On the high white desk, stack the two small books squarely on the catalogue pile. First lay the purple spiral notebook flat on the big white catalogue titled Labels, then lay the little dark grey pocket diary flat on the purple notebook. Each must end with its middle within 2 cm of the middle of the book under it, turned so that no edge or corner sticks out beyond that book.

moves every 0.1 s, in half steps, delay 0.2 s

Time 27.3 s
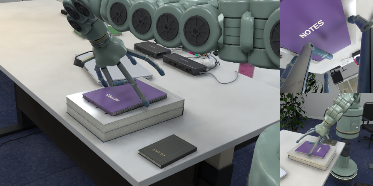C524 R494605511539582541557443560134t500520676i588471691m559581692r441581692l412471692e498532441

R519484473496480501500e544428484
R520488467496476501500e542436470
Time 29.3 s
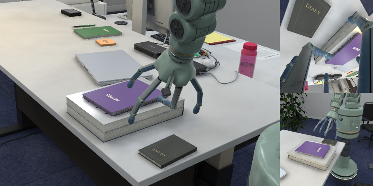C524 R516607468482589543461454580134t500520676i589471691m559581691r441581692l411471692e535487421

R521528459496468501500e571518531
R516522472496476503500e554518525
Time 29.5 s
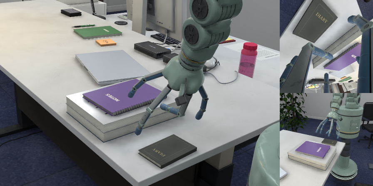C524 R519610463477589539451455574134t500520676i589471691m559581691r441581692l411471692e543489424

R511516480496484501500e534512516
R507508489e517506508
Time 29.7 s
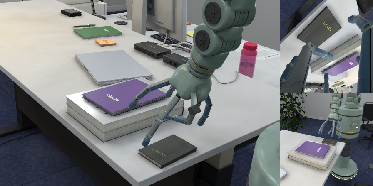C524 R520613459472589535443455569134t500520676i589471691m559581691r441581692l411471692e548491427

R503502495498498500500e506502503
hold
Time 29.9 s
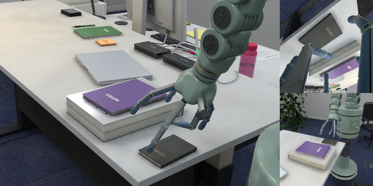C524 R521614457471590533440456566134t500520676i589471691m559581691r441581692l411471692e550492427

hold
hold
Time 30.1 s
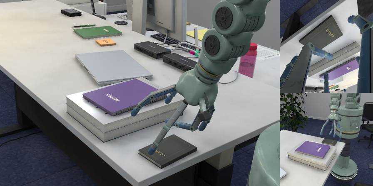C524 R522614457470590533440456566134t500520676i589471691m559581691r441581692l411471692e550492427

Ri495502501l503501500
hold
Ri495502500l503501500
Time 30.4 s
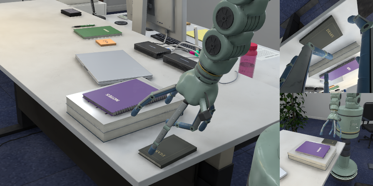C524 R522614457470590532440456566134t500520676i588471691m559581691r441581692l412471692e550492428

Ri496501500l504501500
Ri496501500l504501500
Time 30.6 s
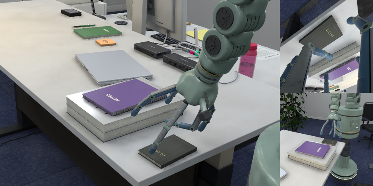C524 R522614457470590532440456566134t500520676i582473692m559581691r441581692l415473692e550492428

Ri496501500l504501500
Rl504501500
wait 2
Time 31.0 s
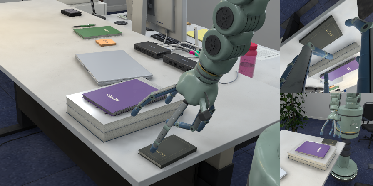C524 R522614457470590532440456566134t500520676i578475692m559581691r441581692l421474692e550492428

R489516512e495516505
R481532523
R481540523
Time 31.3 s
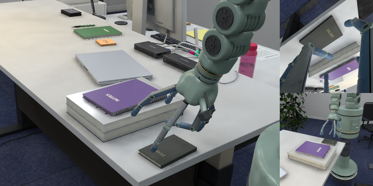C524 R521615457470590532440456566134t500520676i578475692m559581691r441581692l422475692e550493428

R486538518
R491534509
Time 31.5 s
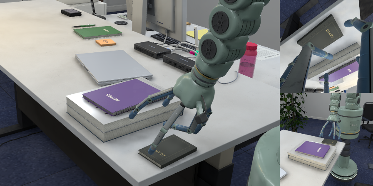C524 R519619460470590532439457567134t500520676i578475692m559581691r441581692l422475692e548497431

R496528501
R500516498
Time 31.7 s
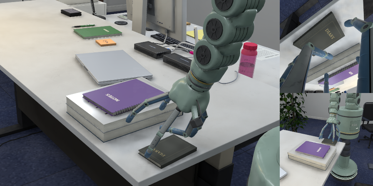C524 R518623461470590532439456567134t500520676i578475692m559581691r441581692l422475692e546501433

hold
Rl501500500
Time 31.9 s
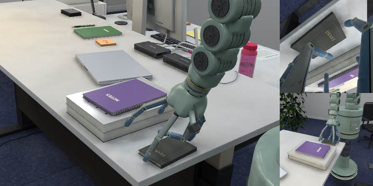C524 R518626461470590532439457567134t500520676i578475692m559581691r441581692l422475692e545503434

hold
Ri492502500l507502500
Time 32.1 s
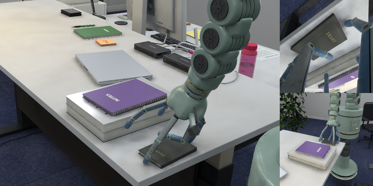C524 R518626461470590532440456567134t500520676i578475692m559581691r441581692l423475692e545503434

Ri485505502l515505502
Ri486505502l514505502
Ri487504501l514505501
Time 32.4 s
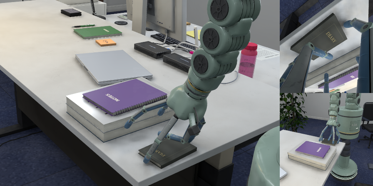C524 R518626461470590532440456566134t500520676i570477693m559581691r441581692l430477693e545503434

Ri486505501l514505501
hold
hold
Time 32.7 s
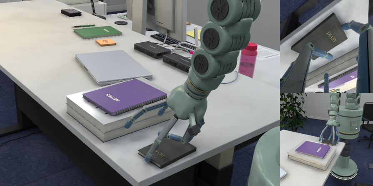C524 R518626461470590532440456566134t500520676i569478693m559581691r441581692l431478693e545503434

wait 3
R500490500
R500478500
R500464500
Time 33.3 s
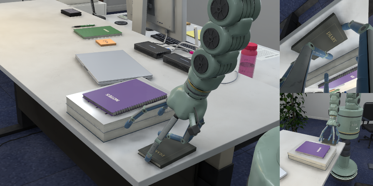C524 R518625461470590532440456566134t500520676i569478693m559581691r441581692l431478693e545502433

R500458500
R502456498
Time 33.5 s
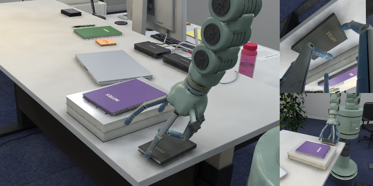C524 R517621461470590533440456566134t500520676i569478693m559581691r441581692l431478693e546499432

R500458500
R500476500
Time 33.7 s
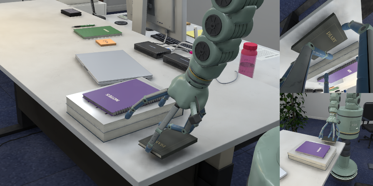C524 R518616461470590533440456566134t500520676i569478693m559581691r441581692l431478693e548494429

R500494500
hold
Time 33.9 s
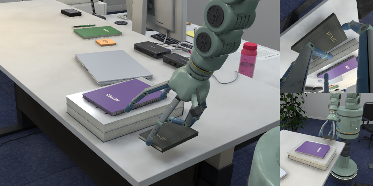C524 R518613461470590533440456566134t500520676i569478693m559581691r441581692l431478693e549491428

hold
R492486515
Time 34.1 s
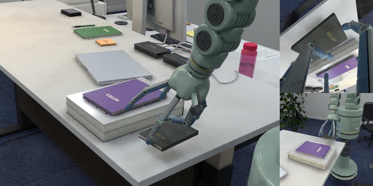C524 R518614461470590532440456566134t500520676i569478693m559581691r441581692l431478693e549492428

R480470533
R467458553
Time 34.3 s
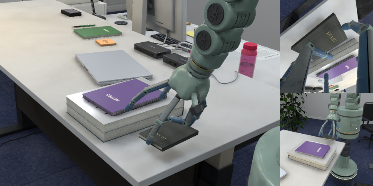C524 R517613462470590532439456567134t500520676i569478693m559581691r441581692l431478693e550491428

R459454566
R454458575
